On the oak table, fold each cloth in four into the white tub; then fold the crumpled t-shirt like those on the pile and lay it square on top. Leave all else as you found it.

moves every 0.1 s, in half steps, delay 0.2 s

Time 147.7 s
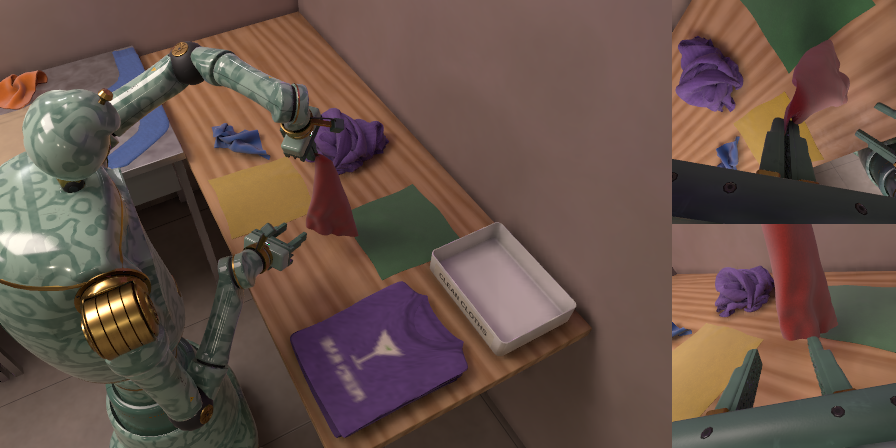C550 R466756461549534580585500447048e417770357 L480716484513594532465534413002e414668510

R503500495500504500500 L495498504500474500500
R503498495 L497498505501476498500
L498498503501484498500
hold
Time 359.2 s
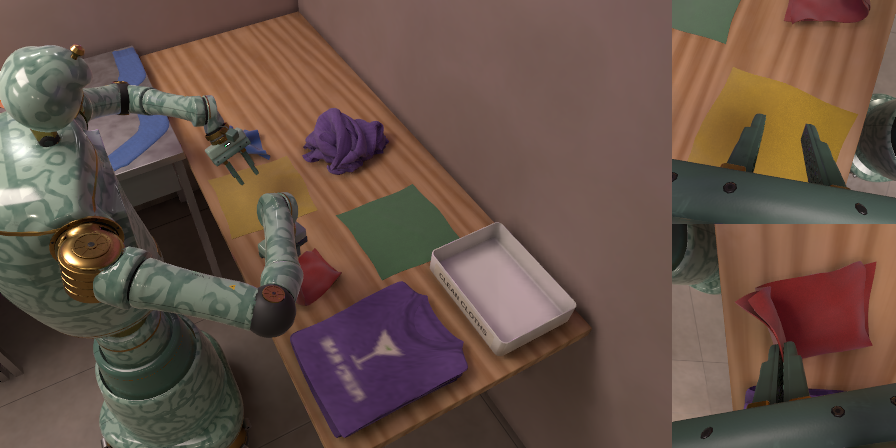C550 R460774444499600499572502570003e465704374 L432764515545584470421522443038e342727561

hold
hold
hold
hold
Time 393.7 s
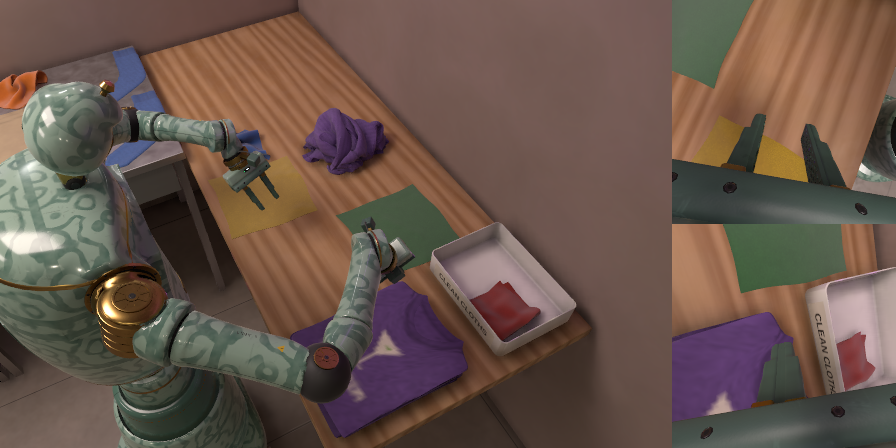C550 R527761430533587537581454537000e489701343 L448764490547584472423522440038e356728532

hold
hold
hold
hold
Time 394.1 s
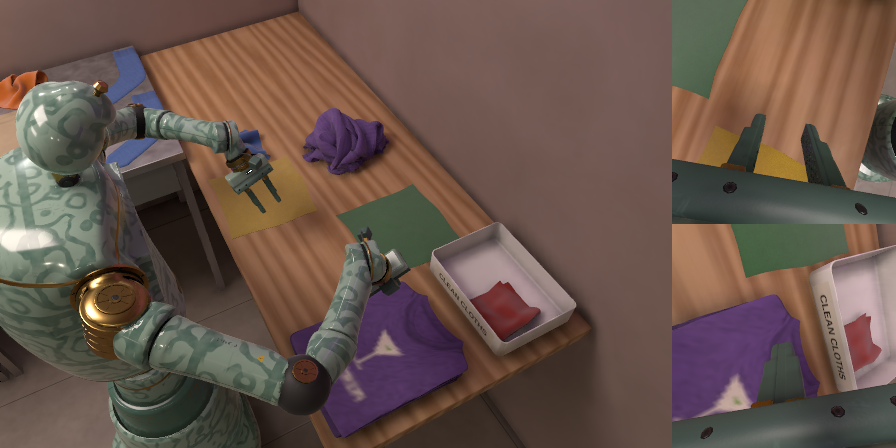C550 R525761424534587535582454534000e481701338 L450764489545584470421522443038e359728535

R497512522 L529510511508498499495
R495526545501500498500 L563522522516496499488
R494534557 L579528526518496498500
R494530557 L578526528519496497494
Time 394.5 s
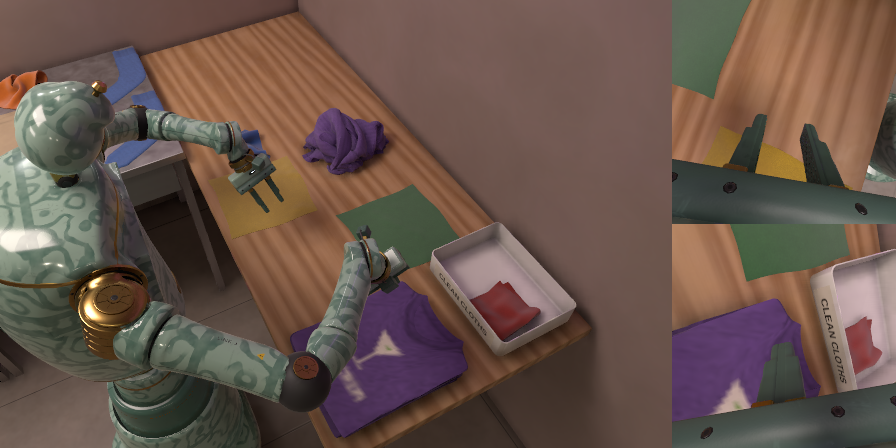C550 R525763428534587535582454534000e481702340 L453765490546585473421525443026e361728534

R493528556501500498500 L575524526521496495500
R493530556 L575524526521496495493
R493530556501500498500 L577526527519496497500
R493530556 L578524528519496497495
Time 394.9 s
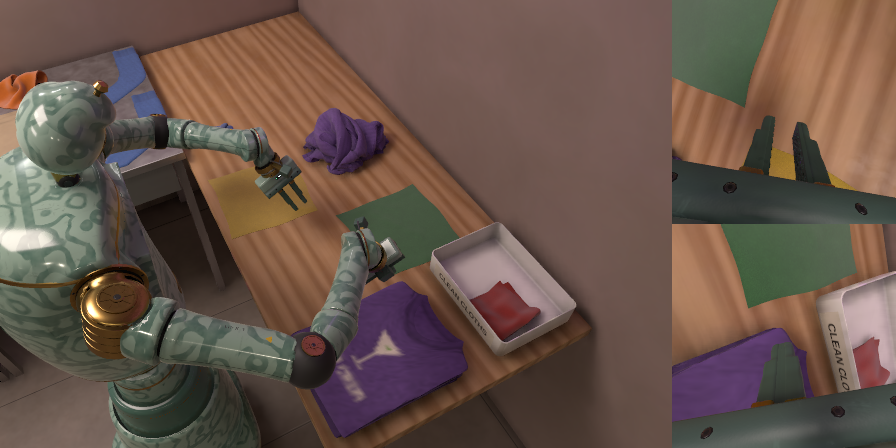C550 R524769438535587536582453534000e483706351 L468770495548587484423532445020e374732529

R493530556501502496500 L577524527521496495500
R493530556 L577524527521496495493
R493528556 L577524527521494495500
R493528551501500498500 L572522526519496497500
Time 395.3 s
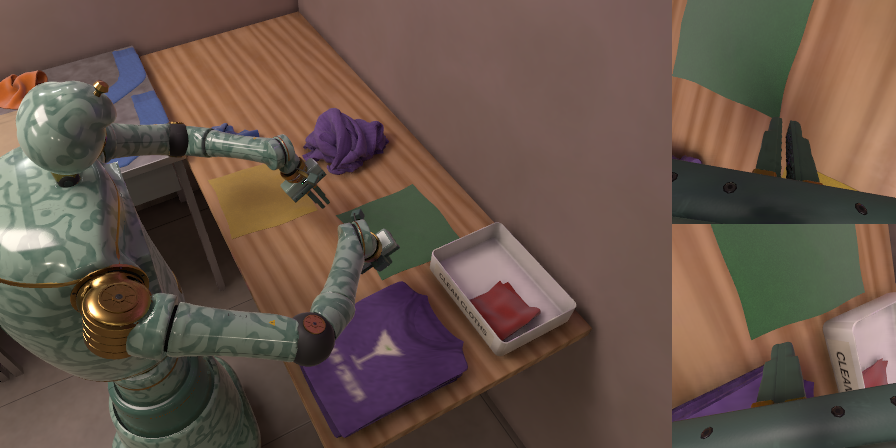C550 R522776452537586536581452533000e482711363 L486777501550587499425542449000e387733522

R494516533 L546512515514498498500
R496504512
hold
hold
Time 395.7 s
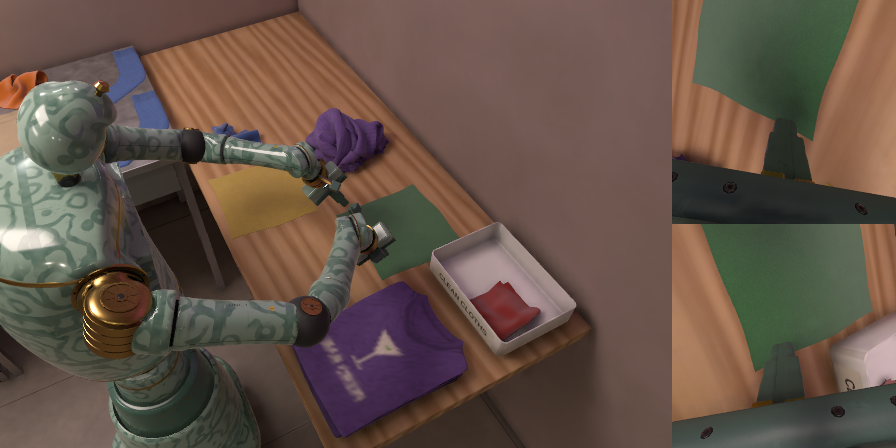C550 R521781461537586536581451533000e480715374 L498781505551586509427549452000e399731514

hold
R501500498
L500500500
hold
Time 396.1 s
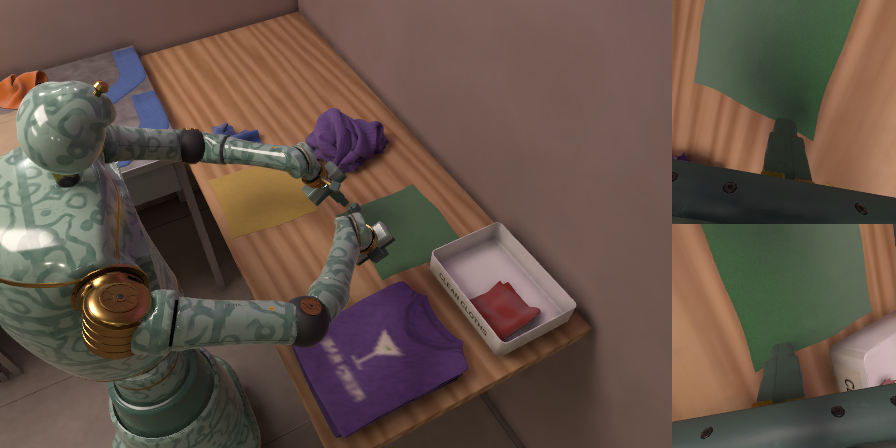C550 R521781461537585536581451532000e479715374 L498781505551585510427549452000e399731513

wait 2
R506512502 L509514501
R513528506 L518528503
R516536509 L522534503
R516534509 L522532503
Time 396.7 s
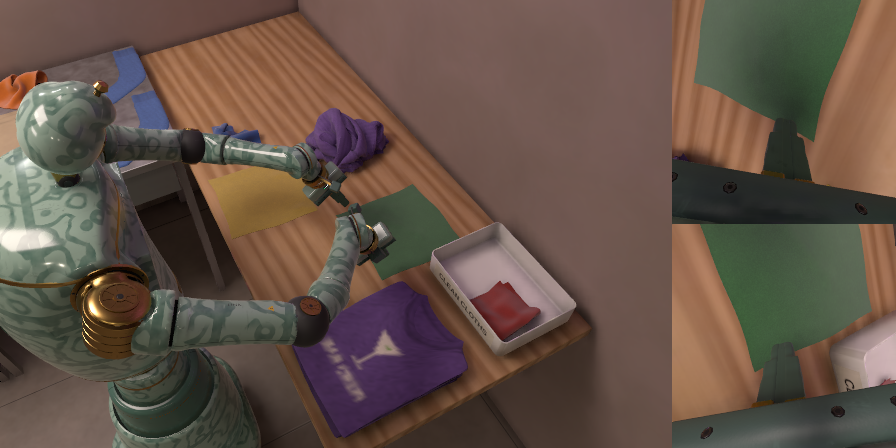C550 R522781461537585536581451532000e479715375 L498781506551585510427549452000e399731513

R515532506 L521532505
R514532505 L519530504
R508524503 L512524504
R503514502 L504516501
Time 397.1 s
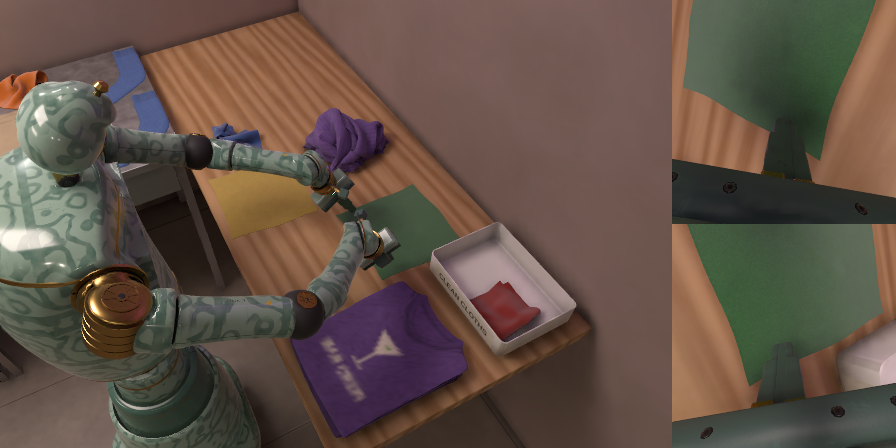C550 R525790462537585536581451532000e476719380 L503790506551586510427549452000e404731507

R500510500 L498510499
R498510499 L498508499
L500506500
R500502500
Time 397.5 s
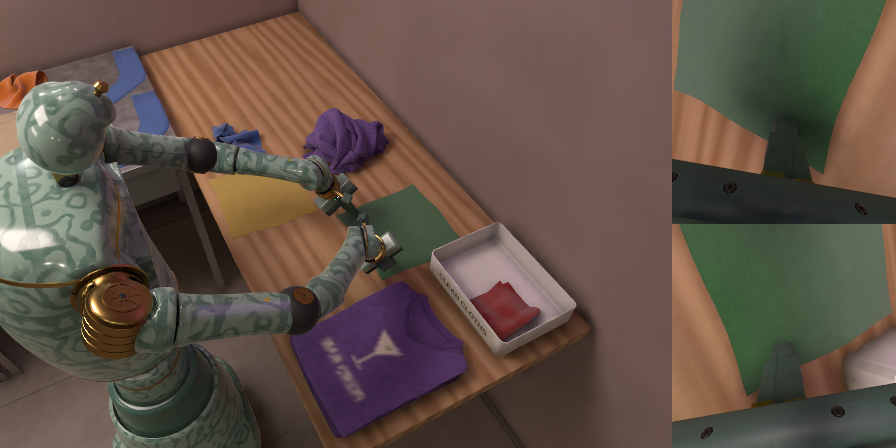C550 R527794463537585536581451532000e475720383 L505794507551585510427549452000e406731504

hold
hold
hold
hold
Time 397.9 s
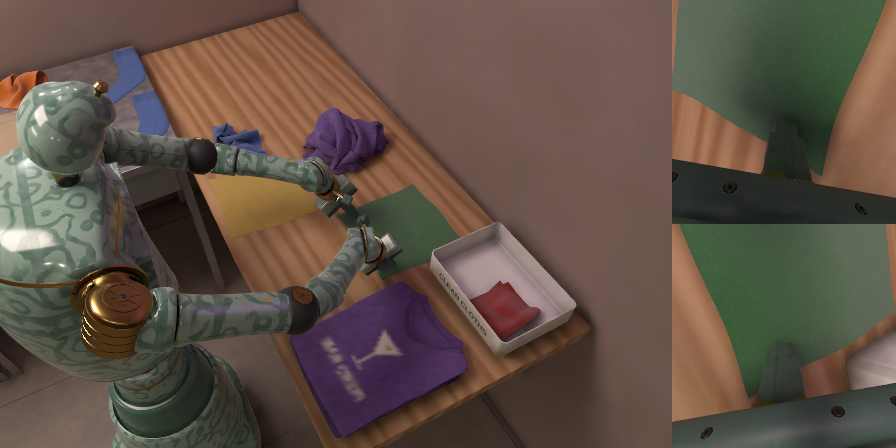C550 R527795463537585536581451532000e474721384 L505795507551585510427549452000e406731504

hold
L498498499
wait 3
R498500499
R498502499 L497500500
hold
L500500500
hold
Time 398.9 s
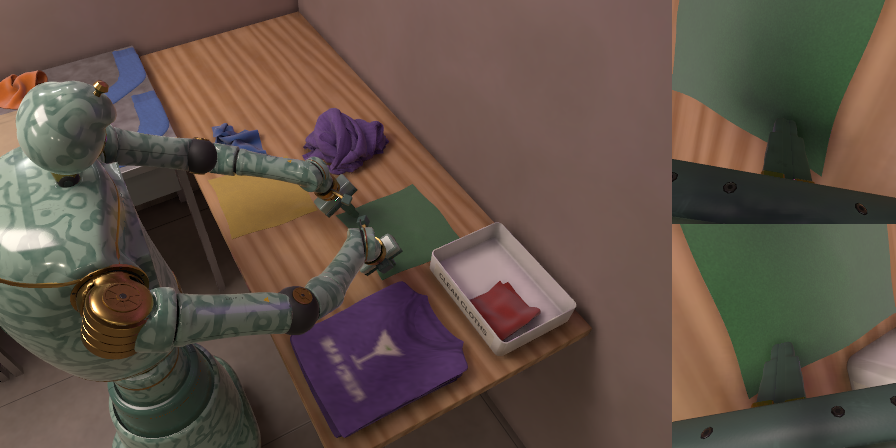C550 R527795463537585536581451532000e474721384 L505795507551585510427549452000e406731504

hold
L498500499
R500500500
hold
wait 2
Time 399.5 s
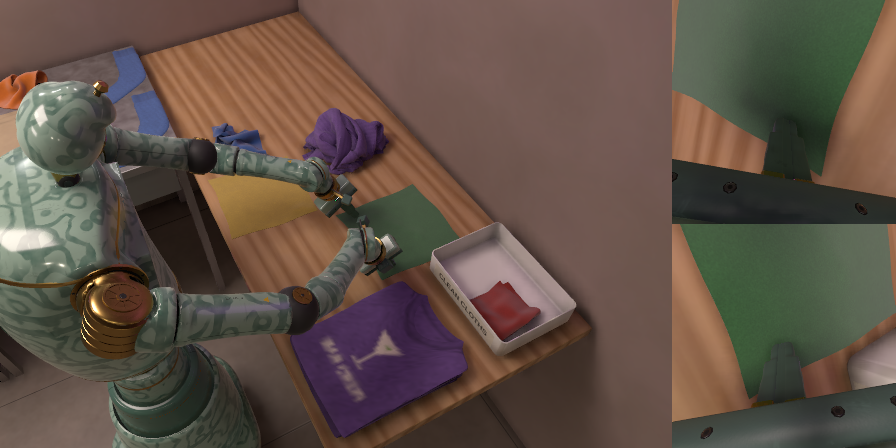C550 R527795463537585536581451532000e474721384 L505795507551585510427549452000e406731504

R499500502
R499502502
hold
hold
R490500493 L491500496
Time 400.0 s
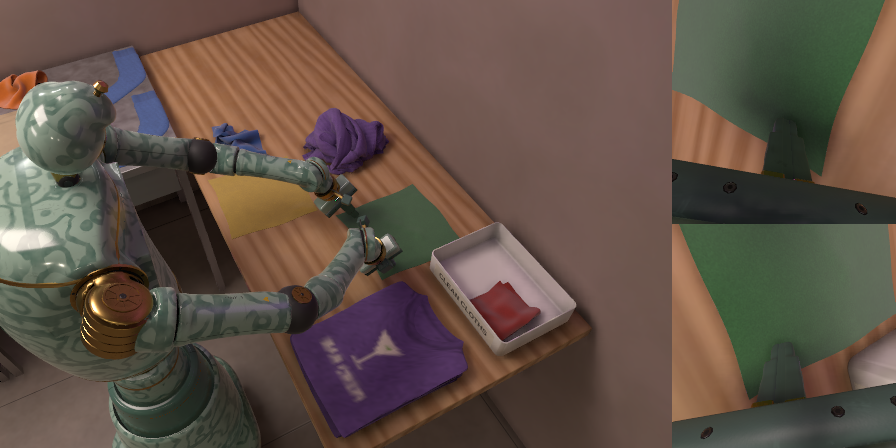C550 R527796463538585536581451532000e474721384 L505795507551585510427549452000e406731504

R481500489 L481500489
R476500486e510496472 L475502487
R473500486e510496472 L474502484
R468502483e510500465 L465502483
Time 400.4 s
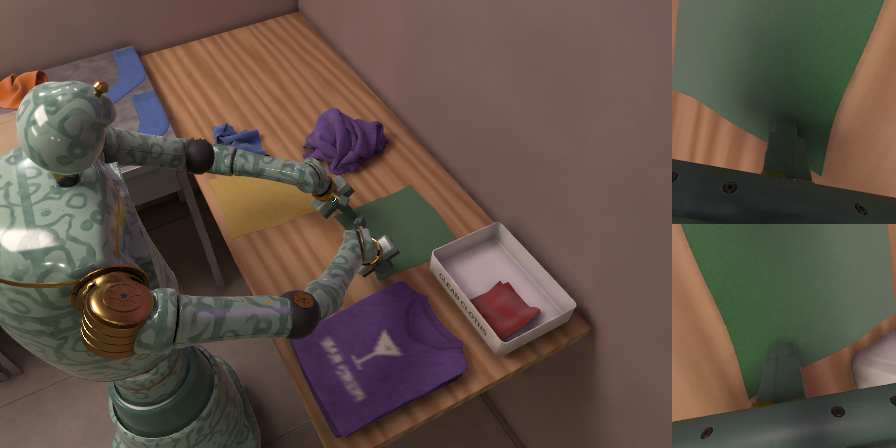C550 R524796462538585536581451532000e474722382 L502795505551585510427549452000e404733505

R461502480 L459502479
R456502476 L453502477
R453502477 L453502477
R453502477 L453502477
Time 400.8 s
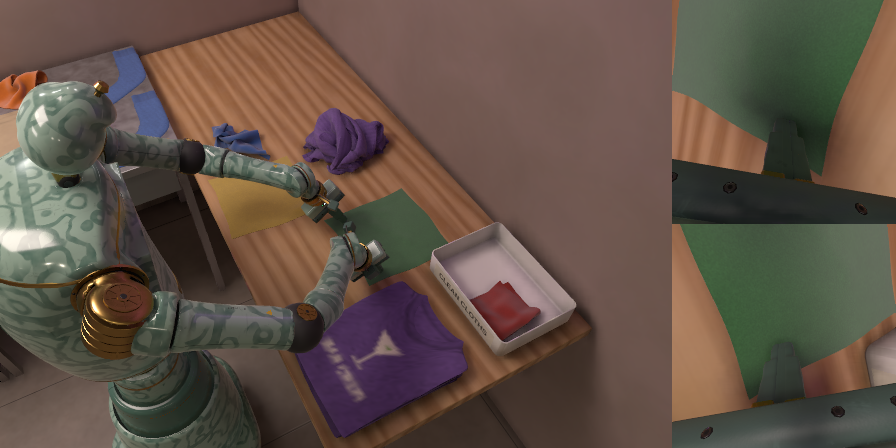C550 R518796459538585536581450532000e477721375 L496795502552585510427550452000e398737509

R453502477 L454502475
R453502477 L454502475
R456502476 L454502475
R456504476 L454504475
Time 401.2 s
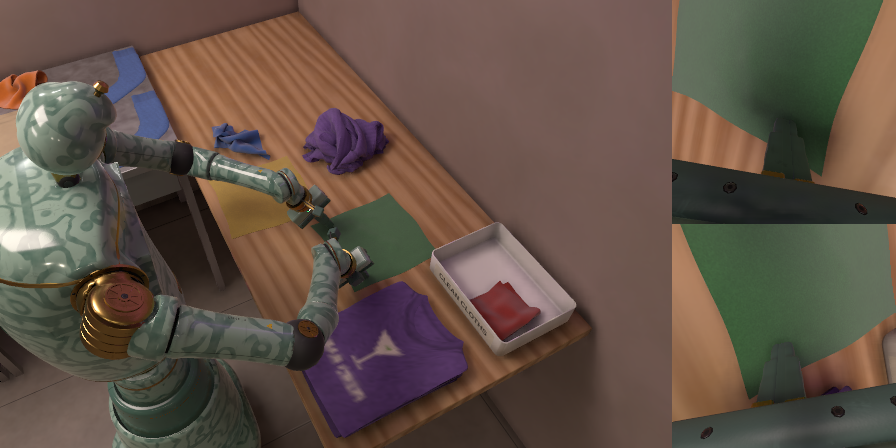C550 R507795453538585536581450532000e477723367 L485795497552585510428550452000e389740512

R453504477 L453504477
R453504477 L453504477
R453504477 L451504476
R456504476 L453504477
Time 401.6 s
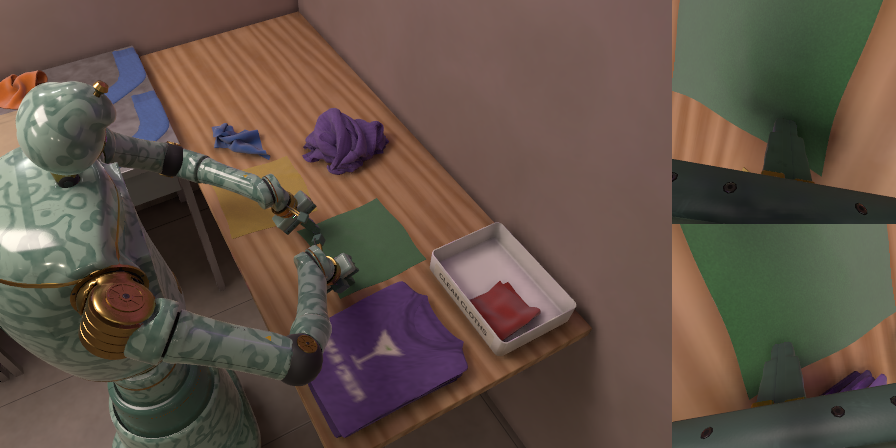C550 R498795448538585537581450532000e476725360 L476795492552585510428550452000e382743514

R457504477 L456504476
R471504485e498500489 L470504484
hold
R498504499
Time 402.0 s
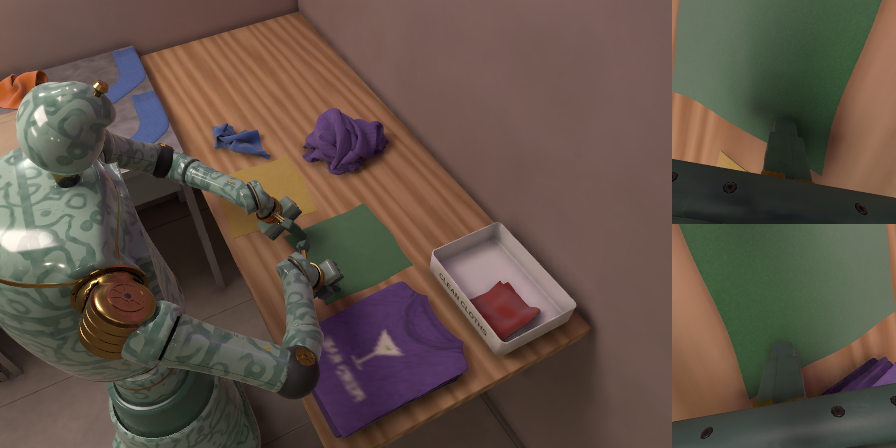C550 R489795444538585537581450532000e475726355 L467795487552585510428550452000e375746515

hold
R497504498 L497504498
R481504492 L481504489
R464504482 L464504482
R456504476 L454504475
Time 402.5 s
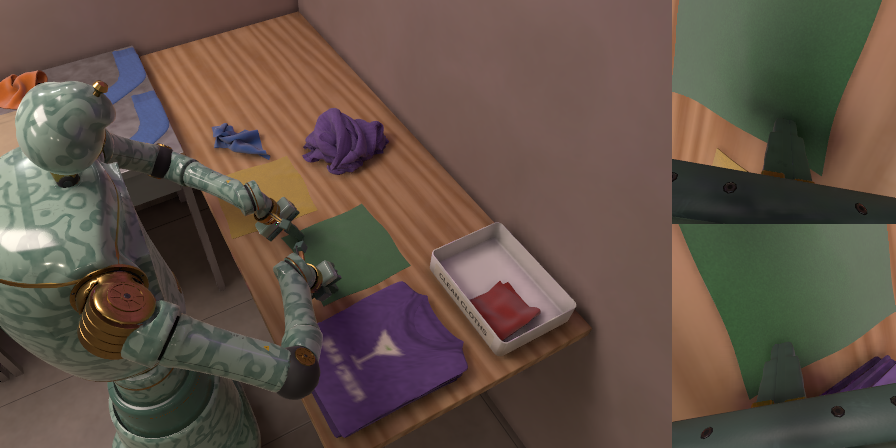C550 R488795443538585537581451532000e475726355 L466795487552585510428550452000e374746515

R454504475 L452504474
R454504478 L454504475
R454504478 L453504477
R454504478 L453504477
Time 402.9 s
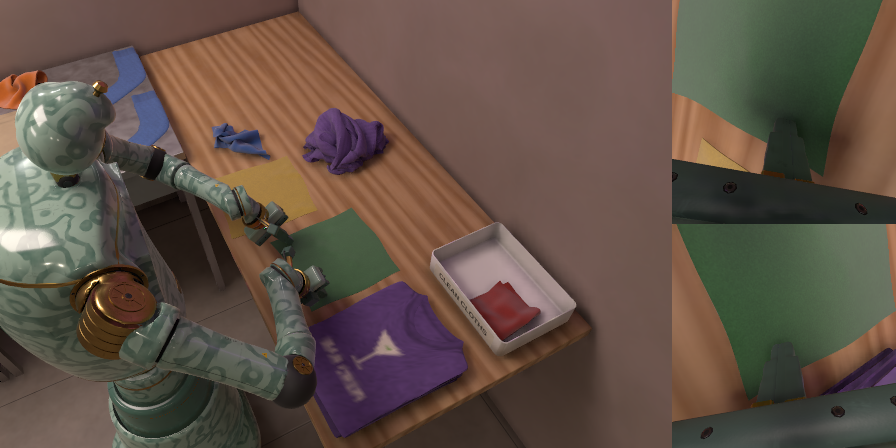C550 R480795439538585537581450532000e473728351 L458795483552585510428550452000e368747515

R453504477 L453502477
R454504475 L452502474e473504500
R454506475 L454502475
R454506475 L453502477
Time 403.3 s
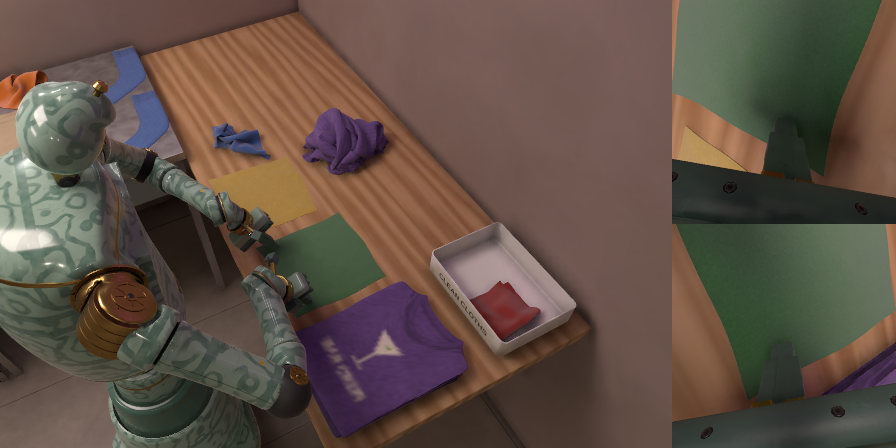C550 R471795435537585537581451532000e471731347 L448795478552585510428550452000e362749515

R453506477e488512489 L453502477
R453506477e490512490 L452502474
R453506477e487514491 L454502475
R454506475 L454502475
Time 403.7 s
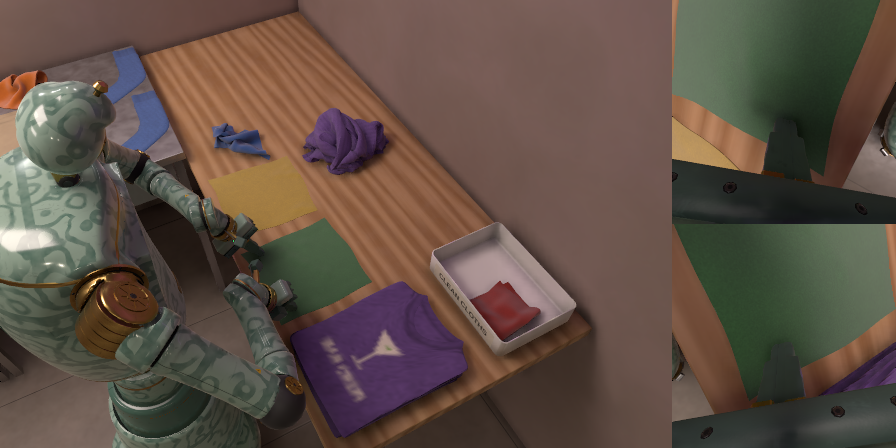C550 R461795430538585537581450532000e468733344 L439795473552585510428550452000e355750515

R457506477 L457502477
R471506485 L471502485
hold
R497506498
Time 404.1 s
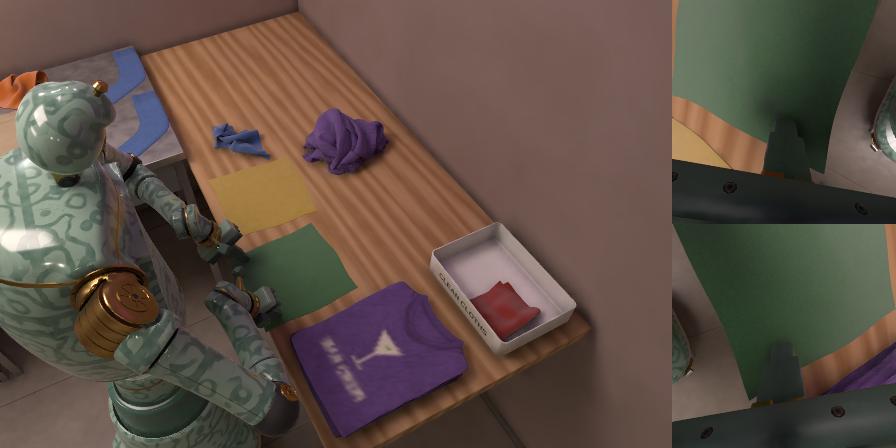C550 R453795426538585537581450532000e465736342 L430795469552585510428550452000e349751513

hold
hold
hold
R495494497503500495510 L496492499499498494510
R493484493509500491509 L490482498501498488509
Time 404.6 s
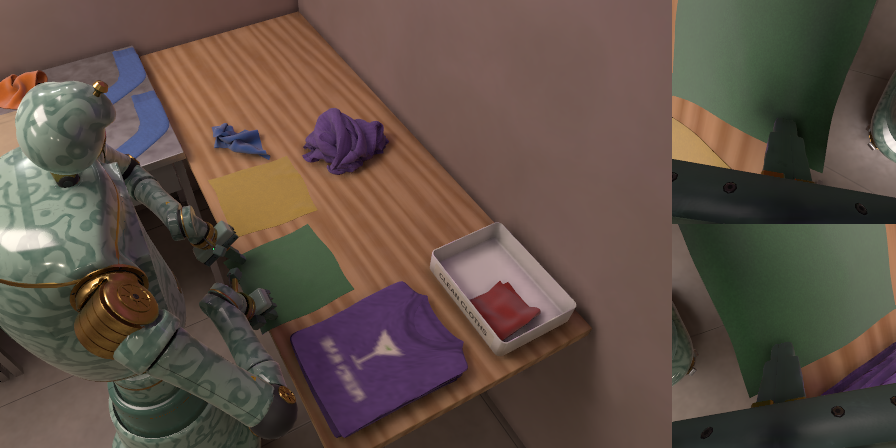C550 R451795424538585537581450532000e465737341 L428795467552585510427550452000e348751513

R491478491510502490500 L486478495502498487500
R490476493510502490506 L488478496503498485505
R486484485510494482500 L482486497508504481500
R481494479508486474505 L475494497515512479506
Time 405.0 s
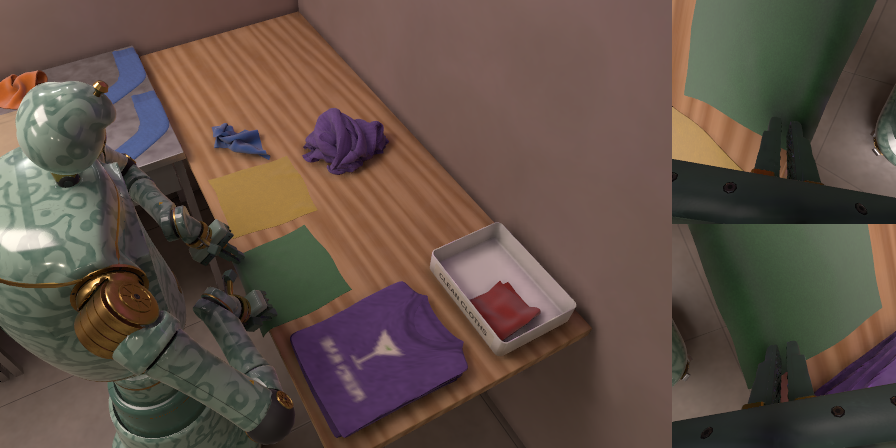C550 R450792423541582540579446530008e463738339 L427792467556582511431554452008e345751513

R476498476508482471500 L469498495518518478500
R476498476508482471506e491500481 L468498497519518477506
R477498477507482473500 L468498497519518477500
R477498477507482473505 L468500497519518477505
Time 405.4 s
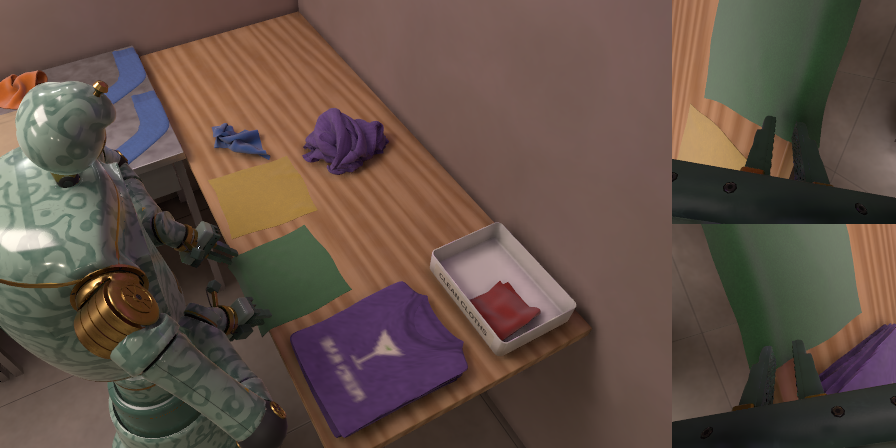C550 R446790420550571549566432531019e460739334 L422790466569571514437568462019e339748515

R476500476508482471500 L468498497518518478500e479478517
R476500476508484471505 L469500495518516478505e485480514
R486510485506486477500 L482510497515514481500e493490507
R496522495504488483505 L494522501512512486505
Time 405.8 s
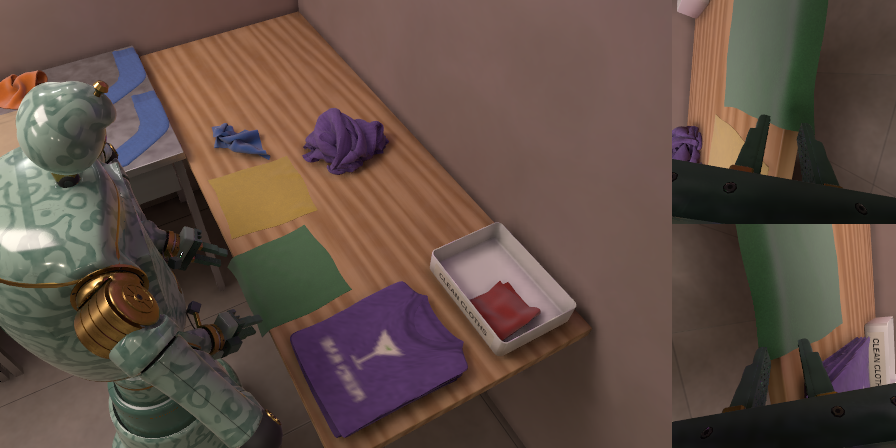C550 R442789415556559558550420534030e458739331 L416789466580559513444580478030e333743519

R502528501505490486500 L502528501510510490500
R503526502504492488500 L504526501507508490500
R509518509 L513516502505504493500
R515508518 L524506504
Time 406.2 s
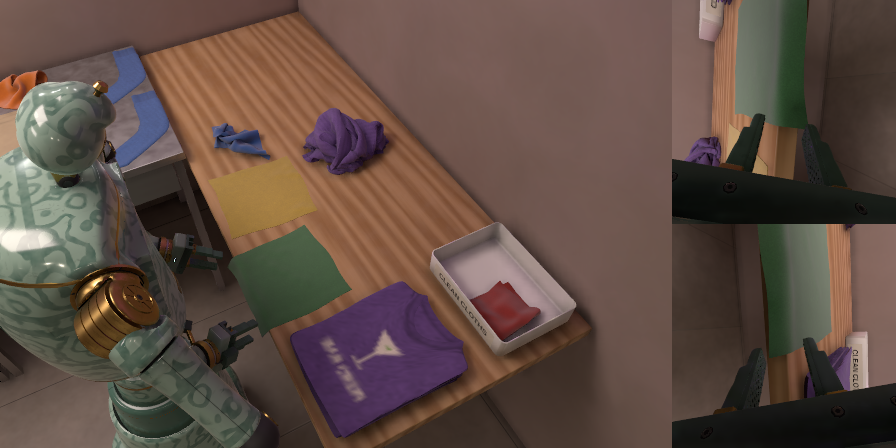C550 R439793413558546567532411534040e457740331 L413793466588547510454588493040e332742520

R520502524500500500500 L531504505
R522502525 L532504503
R520502524e515496520 L530502502
R519502521 L529500503
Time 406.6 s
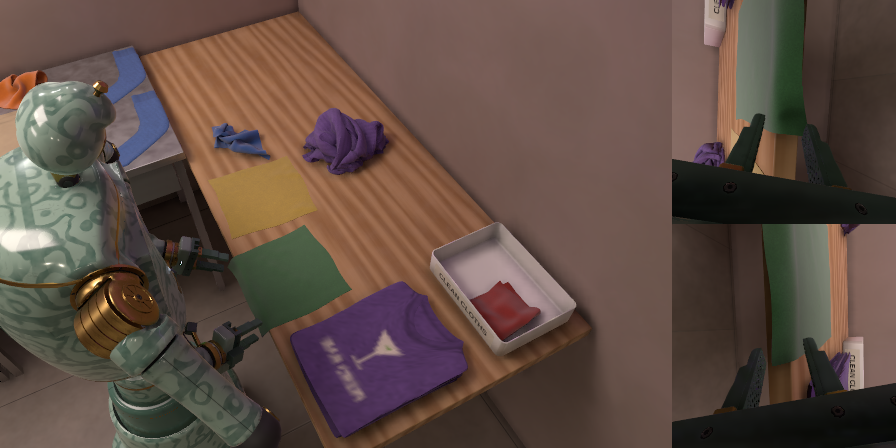C550 R442796416558544568529410533040e458740333 L417796466589544509456590495040e334744519

R512500514 L519500501
R504500505 L507500500
hold
hold
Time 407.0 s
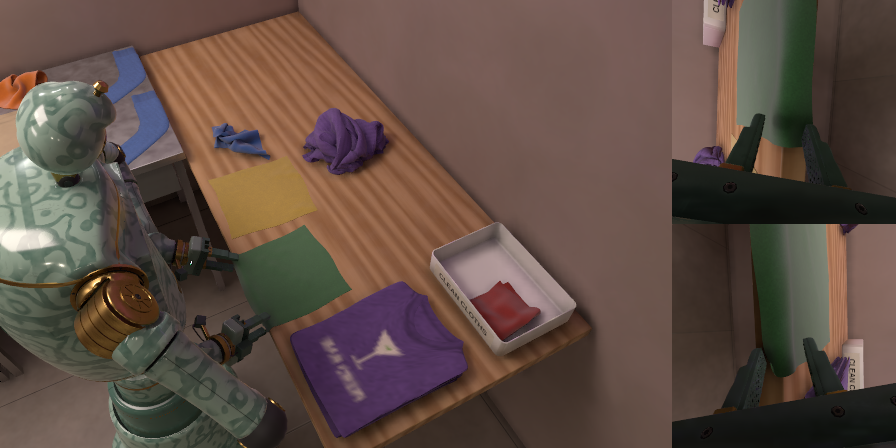C550 R446796420558544568528410534040e460740336 L423796467589544509456590495040e338745519

hold
hold
L499500502
hold
hold
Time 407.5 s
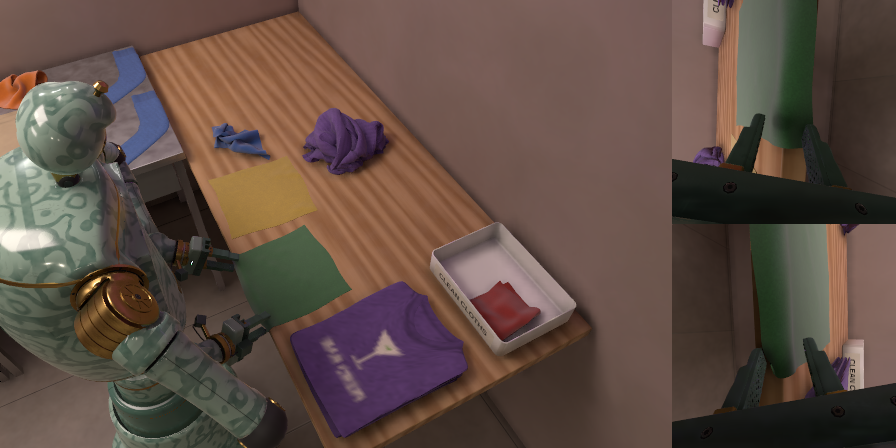C550 R446796420558544568528410534040e460740337 L423796467589544509456590495040e338745519

hold
R493500493500500500503 L490500498501500498503
R488502486500500500505 L481502496500500500505
R483502483 L476502496
R484502484501500498505 L479502495500500500507
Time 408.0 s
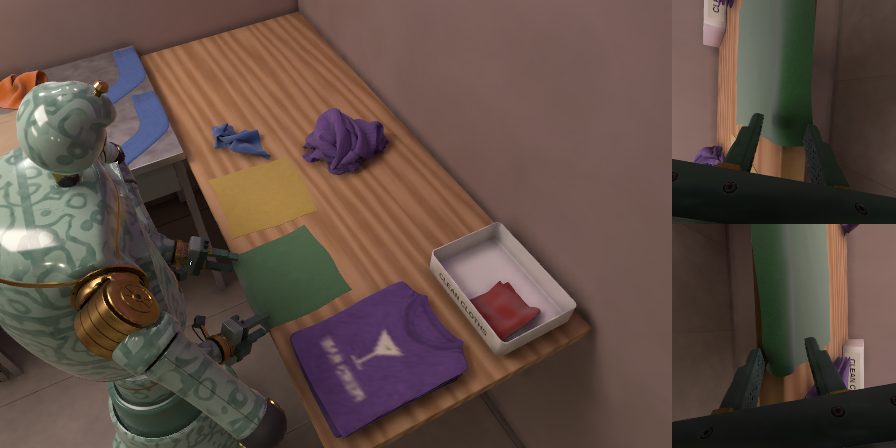C550 R445796419558544568529410534045e460740336 L421796467589544509457590496045e337745519

R491506491 L488506496
R497512498500500500506 L497512498500500500506
R499512502 L501514498
R499510502 L501512498
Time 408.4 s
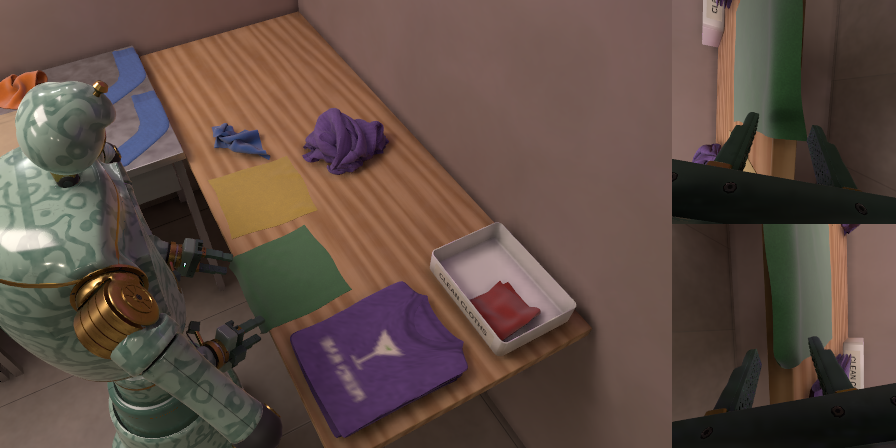C550 R443797417558543569528410533056e458741334 L418797466589544509456590496058e335745518

R500506500 L500508500e509500501
hold
R500500500
hold
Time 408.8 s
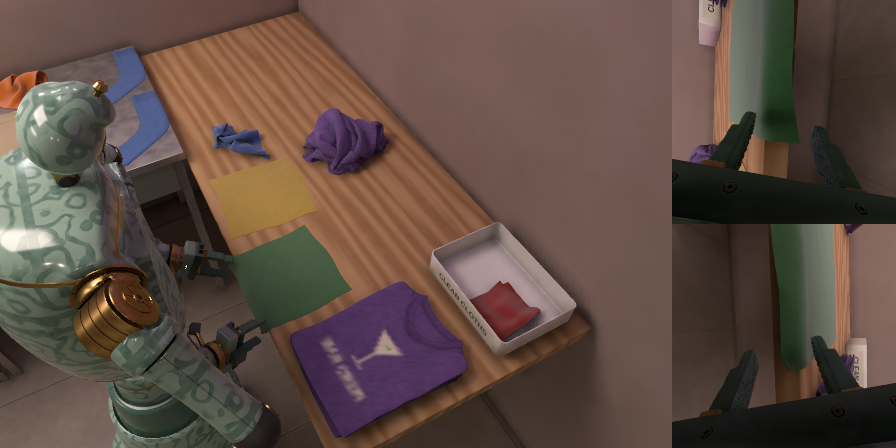C550 R442799417558544569528410533056e457742335 L418800466589544509456590495058e336746518

hold
R504498505 L508500499
R510498510 L517500497500500500503
R512498514 L521502498
R512498514 L521502498500502500503
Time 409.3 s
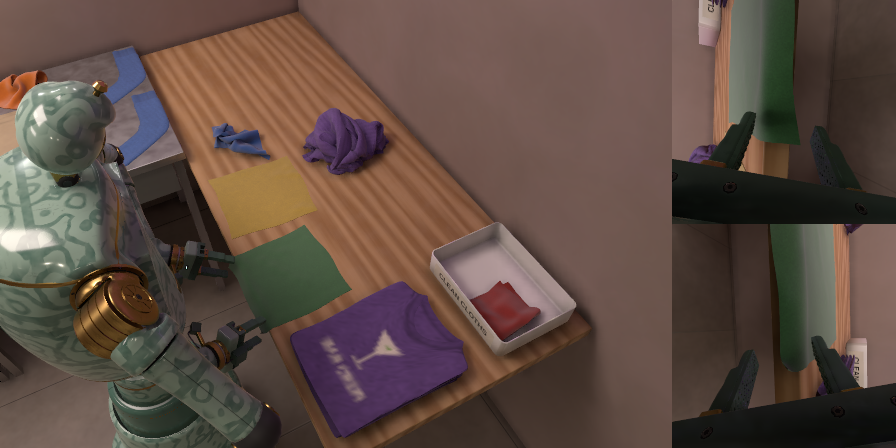C550 R443799417558544569528410533056e457741335 L419800466589544509456590495058e337746518

R511498512 L519500497
R510496510500500500489 L518498498500500500488
R507490505e510494507 L507494500
R500484500500500500491 L496488502500500500480
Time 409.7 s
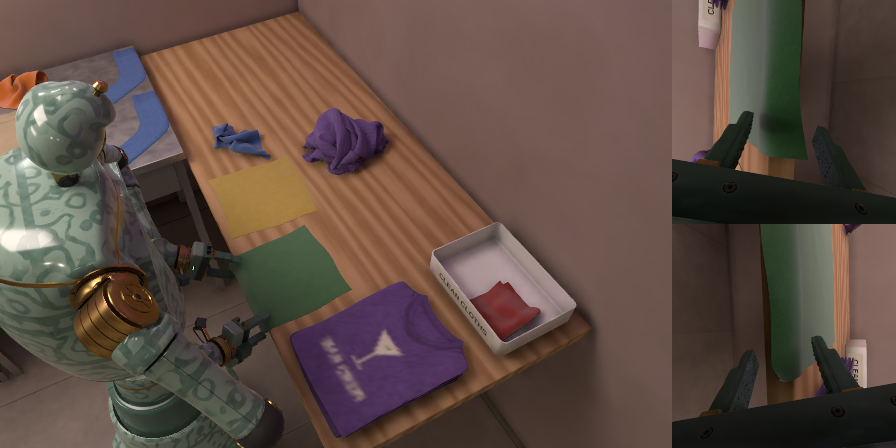C550 R446799420558544569528410533056e459741337 L424800465590544509456590496062e339747517

R495484497 L488484504
R492486494500500500494 L483482503500500500490
R492488494 L483482500
R492490494 L486484500
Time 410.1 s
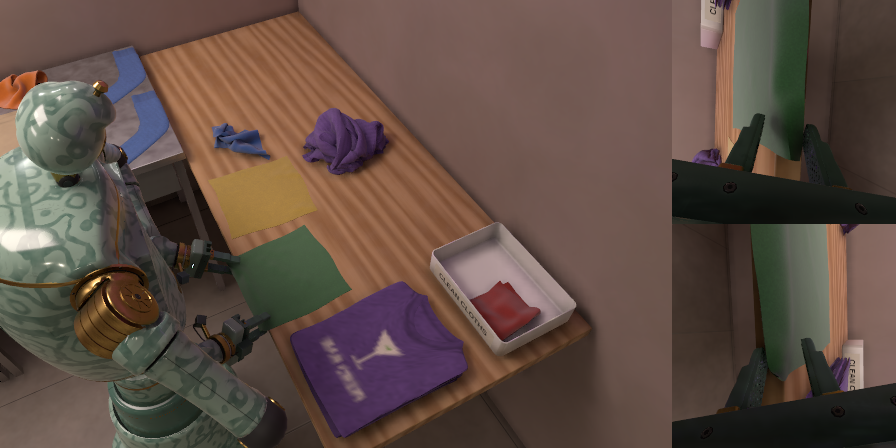C550 R446796420558544569528410533036e460740337 L423798466589544509456590496040e339746518

hold
hold
L498500499
hold
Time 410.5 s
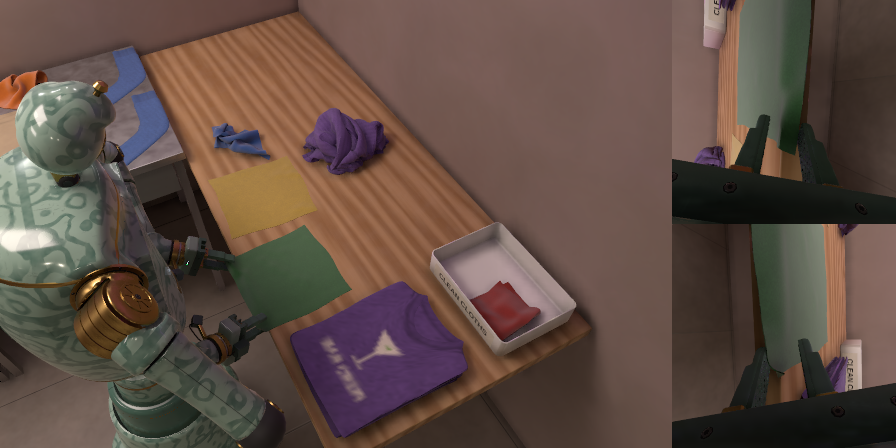C550 R444794419558544569528410533030e460740336 L421795466589544509456590496030e337745519

R500498500500500500497
L496498499
L494498498500500500497
L491500499
R503500500500500500495 L490500498
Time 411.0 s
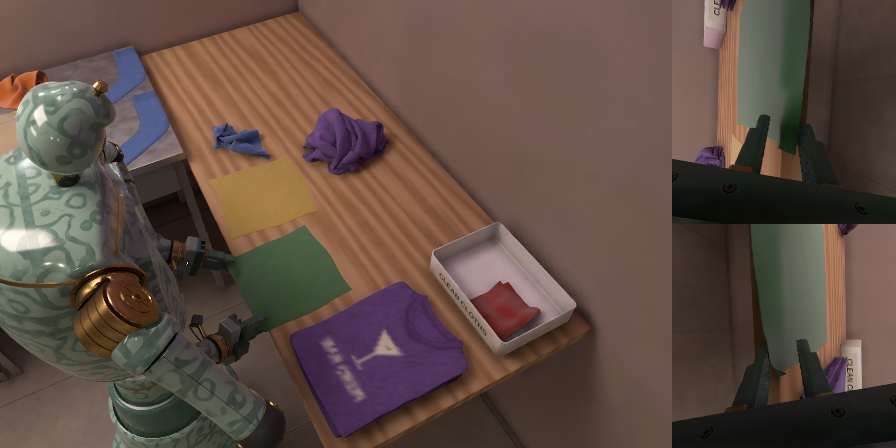C550 R444794419558544569528410533027e460740336 L420795466589544509456590496030e336745519

L490500498
L491500499500500500495
R500500500 L491500499
L491500499
